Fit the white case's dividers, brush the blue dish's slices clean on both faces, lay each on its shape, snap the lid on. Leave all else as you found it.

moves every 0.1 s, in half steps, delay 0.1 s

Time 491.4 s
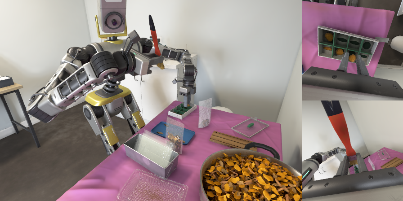C525 R504531410571507570567525430025e405565385 L548621490500600500565500576024e552561562

hold
L499504497
L501508496500502500500
L499510497
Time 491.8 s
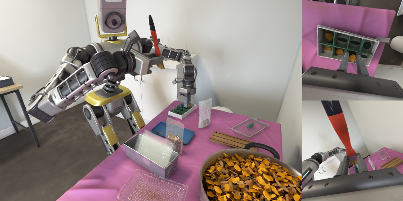C525 R504531410571507570567525430025e405565385 L548622490500600500566500576024e552562561

L500508500
L500506500
hold
hold
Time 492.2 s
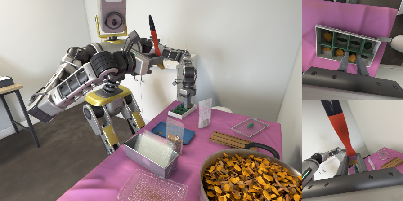C525 R504531410571507570567525430025e405565385 L548624490500600500566500575024e552562561

hold
L500500500500500500508
hold
hold
hold
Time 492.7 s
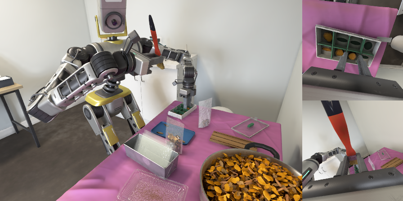C525 R504531410571507570567525430025e405565385 L548624490500600500566500575032e552562561

hold
hold
hold
L499488497499488502505
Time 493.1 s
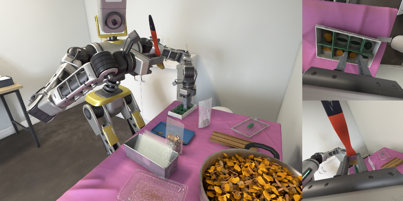C525 R504531410571507570567525430025e405565385 L548624490500600500566500575032e552562561

L496476492499472502500
L490468479499446502500
L483468465501422503500
L479474455501410506500
